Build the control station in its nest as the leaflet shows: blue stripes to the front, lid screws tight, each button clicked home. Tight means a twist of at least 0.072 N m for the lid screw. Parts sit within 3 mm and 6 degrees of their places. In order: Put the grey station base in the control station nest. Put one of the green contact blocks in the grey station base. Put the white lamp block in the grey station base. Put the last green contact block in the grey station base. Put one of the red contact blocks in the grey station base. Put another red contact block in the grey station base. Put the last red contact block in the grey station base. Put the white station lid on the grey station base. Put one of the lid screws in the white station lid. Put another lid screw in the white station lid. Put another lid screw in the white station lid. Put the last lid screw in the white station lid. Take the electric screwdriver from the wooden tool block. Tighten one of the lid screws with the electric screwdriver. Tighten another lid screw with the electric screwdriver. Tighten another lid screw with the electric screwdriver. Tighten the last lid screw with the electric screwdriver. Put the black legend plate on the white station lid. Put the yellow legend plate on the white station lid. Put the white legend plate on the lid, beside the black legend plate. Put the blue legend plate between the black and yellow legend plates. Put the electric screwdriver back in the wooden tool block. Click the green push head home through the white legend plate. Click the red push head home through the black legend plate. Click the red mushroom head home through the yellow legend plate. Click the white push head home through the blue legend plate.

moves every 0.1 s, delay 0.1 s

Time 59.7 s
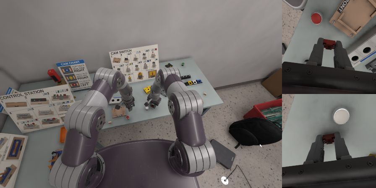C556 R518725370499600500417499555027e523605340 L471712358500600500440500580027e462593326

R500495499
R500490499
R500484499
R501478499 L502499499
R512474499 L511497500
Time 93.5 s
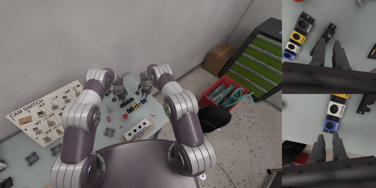C556 R502710383501600499412501547020e517600336 L457710374500600500412501547020e453598327

R503498497
hold
hold
hold
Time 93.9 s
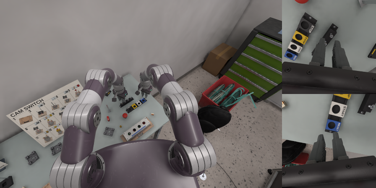C556 R501710385500600500412500547020e514601340 L456709376500600500412500547020e450598331

hold
hold
hold
hold
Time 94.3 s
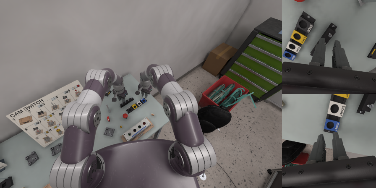C556 R501710385500600500412500547020e515601339 L457709375500600500412500547020e451599330

L500499501
L499499502
L499499501
hold
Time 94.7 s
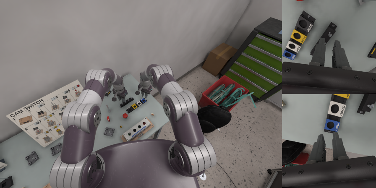C556 R501710385500600500412500547020e515601339 L456709376500600500412500547020e451599330

hold
L499507496
L498514495
L497518495
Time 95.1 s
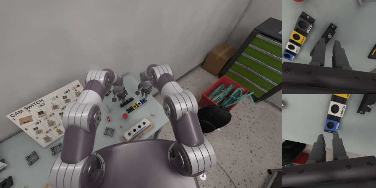C556 R501710385500600500412500547020e515601339 L456711375500600500412500547020e451600331

L498518496
L499516497
L500511499
L500505499
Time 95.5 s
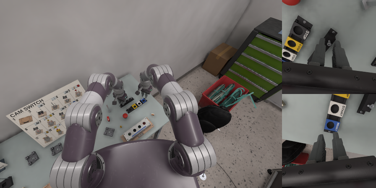C556 R501710385500600500412500547020e515601339 L455719374500600500412500547020e451606331

hold
hold
L500499499500500500480
hold
hold
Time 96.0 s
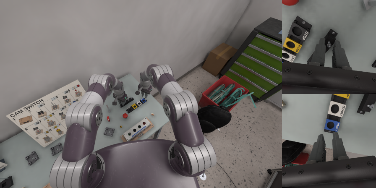C556 R501710385500600500412500547020e515601339 L455720374500600500412500547020e451607331

hold
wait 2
L500495499
L500491499
L500486498
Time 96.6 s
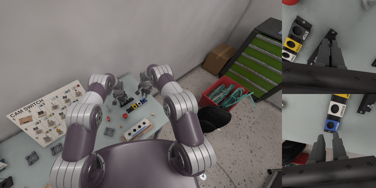C556 R501710385500600500412500547020e515601339 L455719374500600500412500547008e451607331

L500482498
L500479499
L500479497500499500500
L499478485500495500500
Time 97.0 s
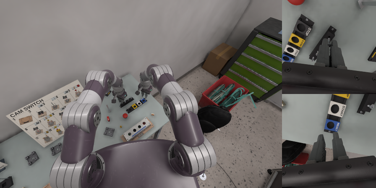C556 R501710385500600500412500547020e515601339 L455711374500600500412500547008e451600330

R498498499 L498478471500491500500
R489496497 L497477461499488500500
R478493495 L496478455499486500500
R465491494 L496483452499485500500
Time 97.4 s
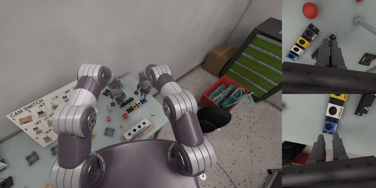C556 R498709384500600500412500547020e513601338 L454702362500600501406500534008e450587325

R455491494 L496489452499484500500
R451495494 L496493454499485500500
R451500494 L496496458499487500500
R454504494 L498498468499490500500
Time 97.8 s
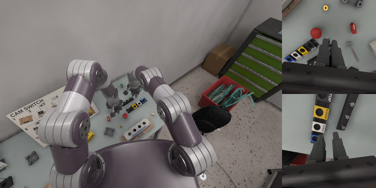C556 R480707383501600500412501547020e504602336 L453697343500600501401500512008e450576317

R459506494 L499499479499493500500
R470506495 L500500489
R481505497
R491502498
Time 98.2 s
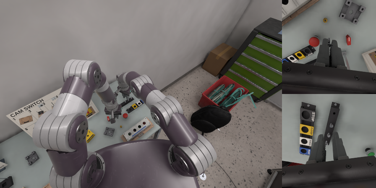C556 R464709381501600500412501547020e495611333 L452697335500600500400500504008e450573315

R498500499
hold
hold
R499506497500499501500 Le499502496
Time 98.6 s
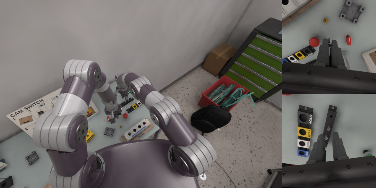C556 R463710381501600500412501547020e493613332 L452697335500600500400500504008e450573314

R498513495
R498517494
R498515496
R500514497
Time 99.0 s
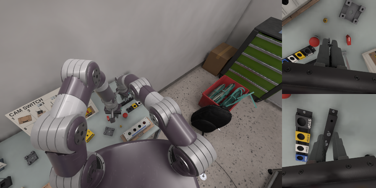C556 R462714379500600499411500547020e493615332 L452695335500600500400500504008e450572313

R501511499
R501506499
hold
hold
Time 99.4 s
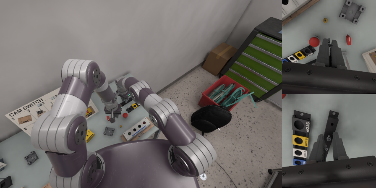C556 R461718379500600500411500547020e493620332 L452696335500600500400500504008e450572313

R501499498501500500480
hold
hold
hold
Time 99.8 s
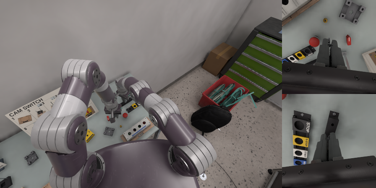C556 R462718379500600500411500547007e493619332 L452696335500600500400500504008e450572313

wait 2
R500495499
R500490499
R501485499
R501482499
R501480499
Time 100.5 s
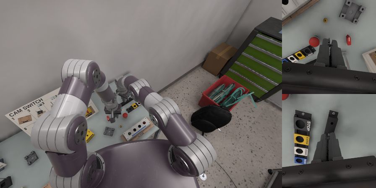C556 R461715379500600501411499547007e493615332 L452696335500600500400500504008e450572313

R504479498
R516478496499498500500
R530477494499496500500
R540476492500496500500
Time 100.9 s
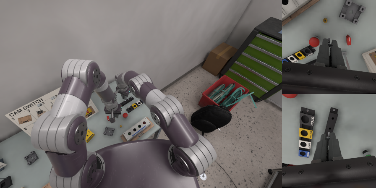C556 R464706378500600501411499545007e495606332 L452696335500600500400500504008e450572313

R545475491500495499500
R547476490499495499500
R547478490499494499500 L502498500
R548481490499494499500 L510497504500498500500
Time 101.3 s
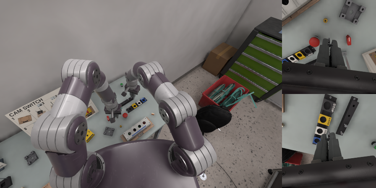C556 R481696375499600501408499539007e504589331 L452696335500600500400500504008e449572313

R550484490499494499500 L521496508
R551488490500494499500 L534495513500497500500
R552492490500494499500 L543496517500496499500
R552494490499494499500 L547498519501495499500
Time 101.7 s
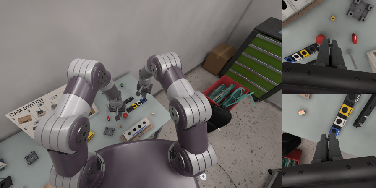C556 R502689371499600501405499530007e516577329 L460694339499600499400499501008e455572314

R552496490499494499500 L547502519501495499500
R548497491500495499500 L546506518500496499500
R543498491500495499500 L545510518500496499500
R532498493500496499500 L541512517501496499500
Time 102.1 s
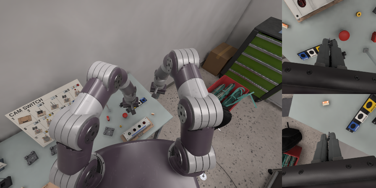C556 R523688367498600500403498522007e528572327 L480695347499600499400499494008e467577315

R521499495 L536512515501497499500
R510499497500499499500 L526510510501497499500
L517507506
L508503503
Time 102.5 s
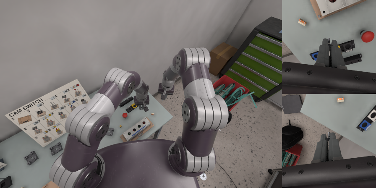C556 R533687365499600500402499519007e534571326 L495700354499600500401499489008e475587317

hold
L499499499500500499500
hold
hold
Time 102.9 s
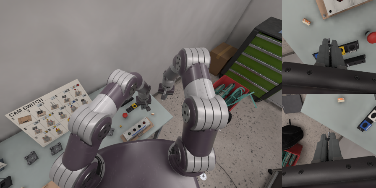C556 R533687365499600500402499518007e534571326 L497701355500600500401500488008e477588318

hold
hold
R498499499
L498499499
R498499499
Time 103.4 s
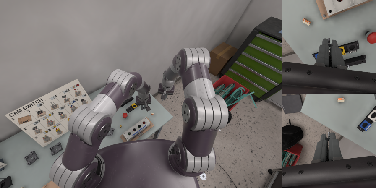C556 R533687366499600500402499518007e534571326 L497701355500600500401500488008e476588318

hold
hold
hold
B497502500
B490507500
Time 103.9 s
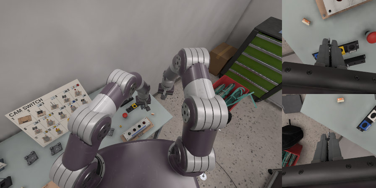C556 R532687366499600500402499518007e534571326 L497701355500600500401500488008e476588318

B479514500
B468522500
B458528500
B452532501
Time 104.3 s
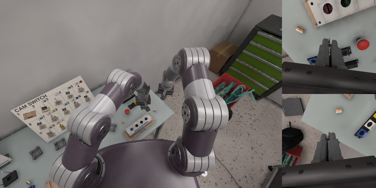C556 R531688364499600500402499518007e534571326 L496702353500600500401500488008e476588318

L499499498 B448534501
B448535500
B450533500
B454530500
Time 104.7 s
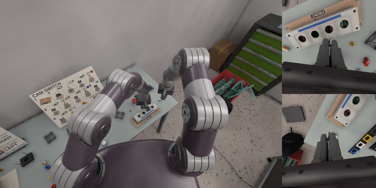C556 R532687366499600500402499518007e536571330 L497701355500600500401500488008e478588321

B461526500
B471520500
B482512501
B492505501
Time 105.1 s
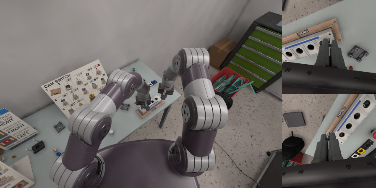C556 R533687367500600501402499518007e535572330 L497701356501600501401501488008e478589321

R502501503499500500500
R502501502
hold
hold
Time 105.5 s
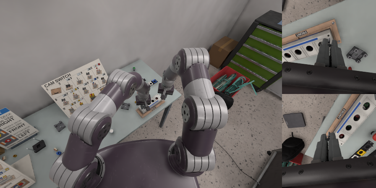C556 R532688365499600500402500518007e533571326 L497702355500600500401500488008e476588317

hold
hold
hold
hold
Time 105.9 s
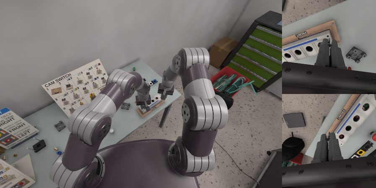C556 R532687366500600500402500518007e534571327 L497701355500600500401500488008e477588318

hold
R499503498500497500500
R500507497500495500500
R500508497500495500500
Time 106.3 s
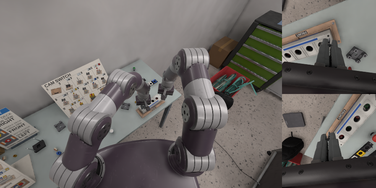C556 R532689365499600500401500516007e534572327 L497702355500600500401500488008e476588318

R500506498501496500500
R499503499
hold
hold
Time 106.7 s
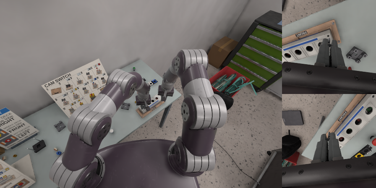C556 R533691365499600500401499511007e534574328 L497702355500600500401500488008e476588318

hold
L499500499
L500502499
L500503498
L501503498
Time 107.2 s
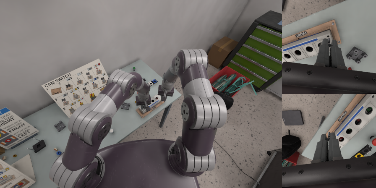C556 R533691365499600500401499511007e534574328 L497702355500600500401500488008e477589318

L501504498
L500504498
L500503499
L499502500
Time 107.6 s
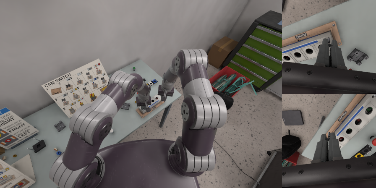C556 R533691365499600500401499511007e534574328 L497704354500600500401500488008e477590318

L499502500
L499502500
L499502500
L499503499
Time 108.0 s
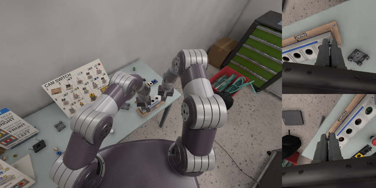C556 R533691365499600500401499511007e534574328 L498706355500600500401500488008e477592319

L499504498
L499505498
L499504499
L499504499
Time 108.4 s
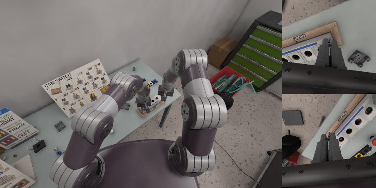C556 R533691365499600500401499511007e534574328 L497708355500600500401500488008e477593319

L499504499
L499504499
L499504499
L500504499
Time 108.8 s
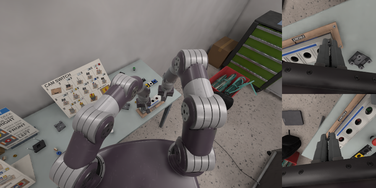C556 R533691365499600500401499511007e534574328 L497710355500600500401500488008e478595320

L500504499
L499504499
L499504499
L499504499
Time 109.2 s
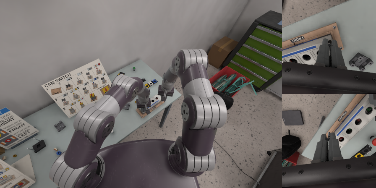C556 R533691365499600500401499511007e534574328 L497712355500600500401500488008e478597320

L499503499
hold
L499499499
hold
hold
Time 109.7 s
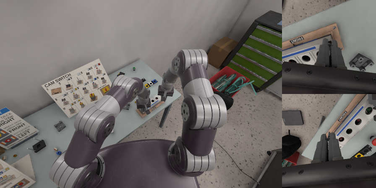C556 R533691365499600500401499511007e534574328 L497713355500600500401500488008e478598320

hold
hold
hold
L499499498500500500512
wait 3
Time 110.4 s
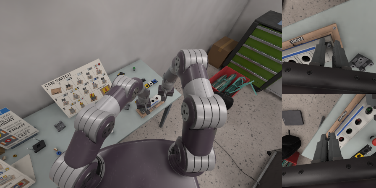C556 R533691365499600500401499511007e534574328 L497713355500600500401500488020e478598320

L500496499
L500492499
L499488499
L499485499
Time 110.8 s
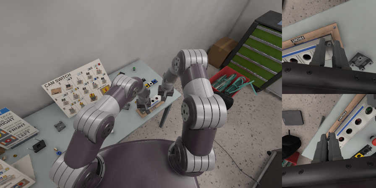C556 R533691365499600500401499511007e534574328 L498711355500600500401500488020e478597320

R493499498500499500500 L490481497
R481499496500497500500 L474477492
R467500494500495500500 L460474488500499500540
R455502492500493500500 L453472486500499500540
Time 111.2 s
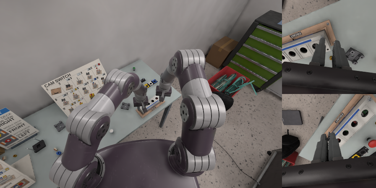C556 R527691364499600500400499508007e531574327 L490702353500600500401500488025e474588318

R450507492500491500500 L450472485499499500524
R449512492500491500500 L449472485499499501500
R453517492500492501500 L450473485
R457518493501493501500 L450475485
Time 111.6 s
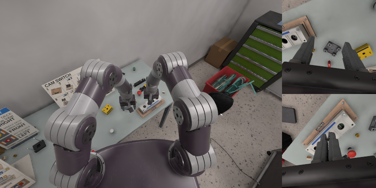C556 R508695362501600500400501496007e519577327 L471691347501600501401501487064e462574315

R465516494501494501500 L449476485500499501500
R476512495500495501500 L447478484
R486507497 L446480484499499501500
R494503498 L446482484
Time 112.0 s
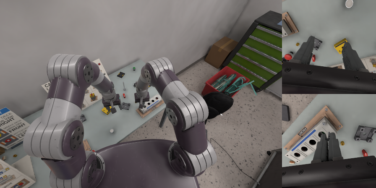C556 R495702360500600500401500488007e509583328 L449681342501600501401502486064e448563308

R499500499 L446484484499499501500
L446485484
L446486484499499502500
L445487483
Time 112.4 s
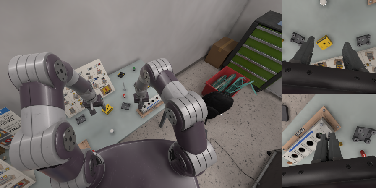C556 R494702360500600500401500488007e508584328 L426674336502600501401502485064e434557301

L446488484499499502500
L449489484
L457490487500499501500
L469493490
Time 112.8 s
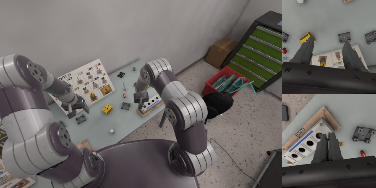C556 R494702360500600500401500488007e509584328 L404670330501600500401501483064e423555295

L482496494
L493498496
hold
hold
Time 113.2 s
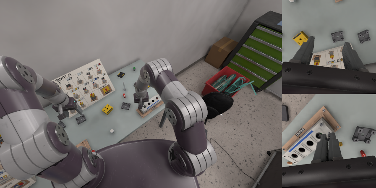C556 R494702360500600500401500488007e509584328 L397668328501600501401501483064e419554293

hold
hold
hold
R502499499 L502499499
R503500499 L503499500
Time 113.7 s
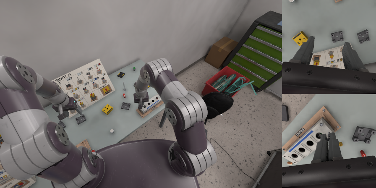C556 R494702360500600500401500488007e509584328 L397668328500600500401501483064e419554293

hold
hold
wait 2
R499500501
R498501502
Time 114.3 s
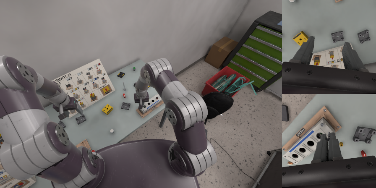C556 R494702360500600500401500488007e509584328 L398668328500600500401501483064e419554293

R498502503
R499502503
R499502503500500501500
R498502503
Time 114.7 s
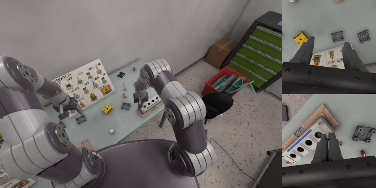C556 R493704361500600500401500488007e508586329 L398668328500600500401501483064e419554293

R498502503
R498502503
R499502502
R501502501
